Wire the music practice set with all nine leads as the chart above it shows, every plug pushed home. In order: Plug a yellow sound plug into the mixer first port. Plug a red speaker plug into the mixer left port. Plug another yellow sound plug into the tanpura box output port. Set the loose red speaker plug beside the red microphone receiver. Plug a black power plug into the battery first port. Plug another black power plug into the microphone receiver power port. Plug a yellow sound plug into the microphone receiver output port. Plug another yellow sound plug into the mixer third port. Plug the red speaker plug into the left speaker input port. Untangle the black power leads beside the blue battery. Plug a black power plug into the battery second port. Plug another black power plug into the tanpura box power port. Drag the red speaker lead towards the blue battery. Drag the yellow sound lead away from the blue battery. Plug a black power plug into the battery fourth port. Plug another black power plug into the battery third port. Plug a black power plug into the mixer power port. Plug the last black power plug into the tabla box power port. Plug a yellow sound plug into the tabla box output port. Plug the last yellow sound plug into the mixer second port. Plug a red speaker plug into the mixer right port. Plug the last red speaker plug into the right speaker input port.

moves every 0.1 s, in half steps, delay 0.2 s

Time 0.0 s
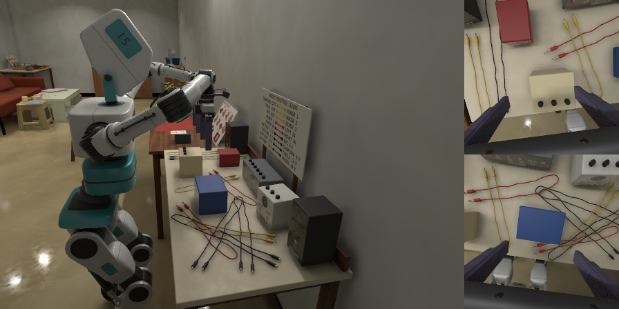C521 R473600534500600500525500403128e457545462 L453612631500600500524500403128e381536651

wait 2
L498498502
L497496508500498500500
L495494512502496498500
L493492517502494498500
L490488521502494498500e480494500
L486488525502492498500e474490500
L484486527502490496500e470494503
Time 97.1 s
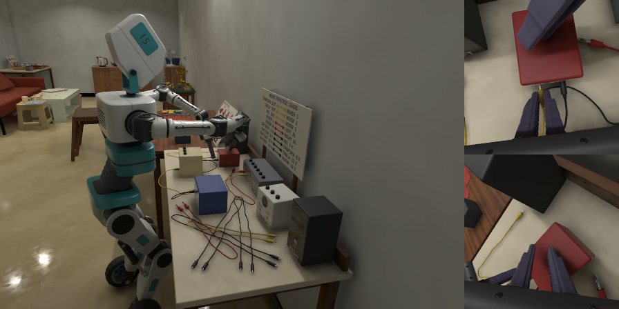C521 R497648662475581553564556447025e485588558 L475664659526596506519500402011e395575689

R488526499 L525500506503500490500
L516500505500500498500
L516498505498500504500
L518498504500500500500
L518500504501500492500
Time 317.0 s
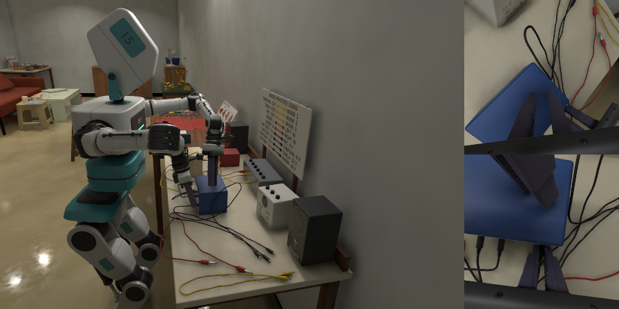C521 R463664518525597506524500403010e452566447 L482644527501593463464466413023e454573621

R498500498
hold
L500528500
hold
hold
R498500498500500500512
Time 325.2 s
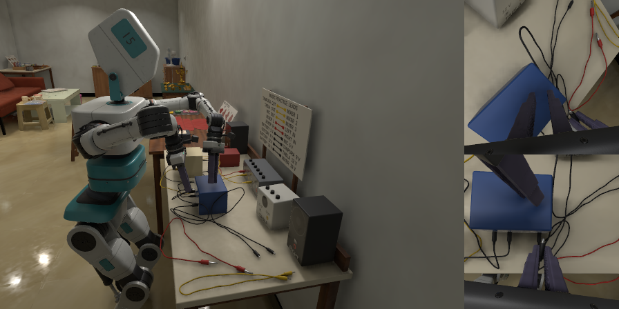C521 R456646518525597503515499401010e448553447 L481641527499593462464465414023e453572622

R507558511502498500500e517540515
R506528503
hold
hold
hold
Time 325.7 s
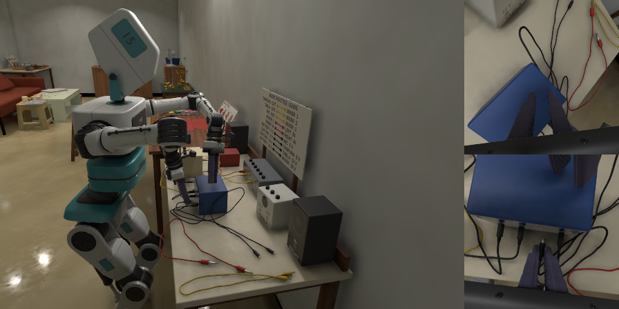C521 R455664525525597506524500403010e455564457 L481641527499593462464465414023e453572622

hold
R508500505500500498500 L500514500
R515502513502500496500 L500526500
R517502513 L500532500
R519500506 L498528500
R520500504 L498528498
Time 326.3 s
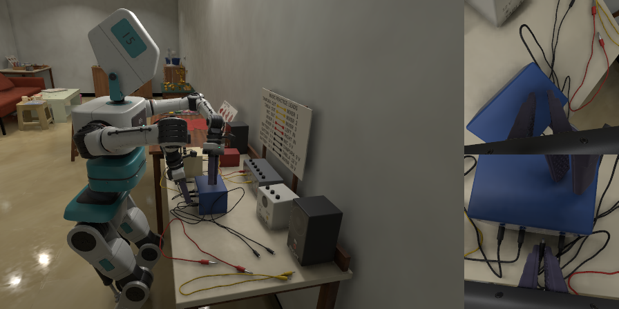C521 R456664526527596506524500403010e456564458 L482644527499593463464465414023e454573622

R522502504
R525502506500500498500 L496530498
R529502505501500494500
R527502506503500492500 L494528499
R527502506503500490500
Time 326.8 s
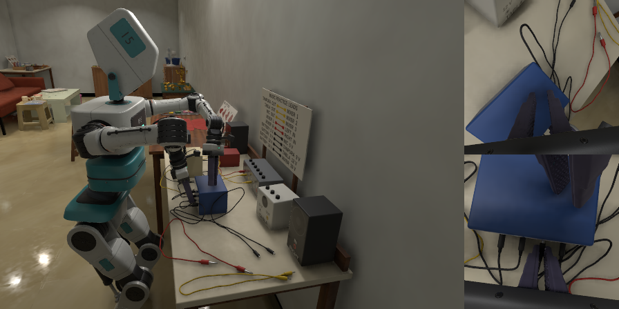C521 R459664528526596506524500403010e456565458 L482644527501593463464465413023e454574622

R527500506500500496500
R527498506498500504500e498490504
R527498506502500500500 Le502504496
R520500504503500492500
hold
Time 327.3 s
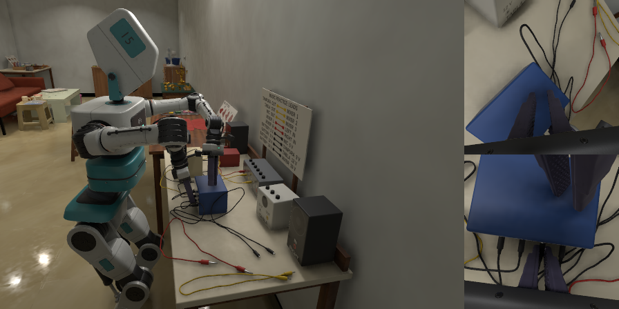C521 R461664528524597505524499403010e456564459 L482644527501593463464466413023e454573622

hold
R508500501502500498500 L496528498
R498502498502500500500 L498528500
R496502498
hold
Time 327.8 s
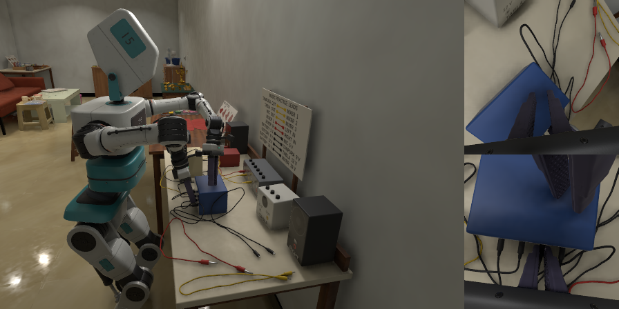C521 R461664528526597506524500403010e456564458 L482644527501593463464465413022e454572621

hold
R496500498498500502513
hold
hold
hold
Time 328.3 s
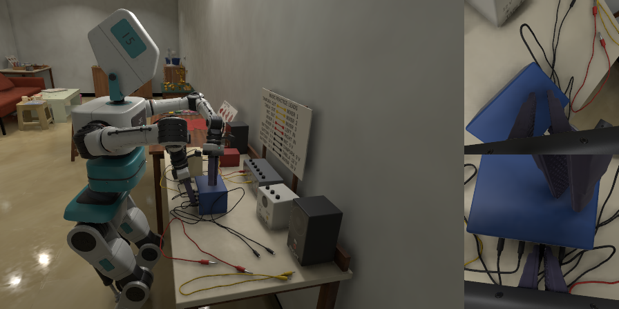C521 R461664528526596506524500403010e456564458 L482644527500593462464465413022e454572621

hold
hold
R500490496 L498516500
R495470488500502500500 L498494500
R497458462500510500500 L502468502
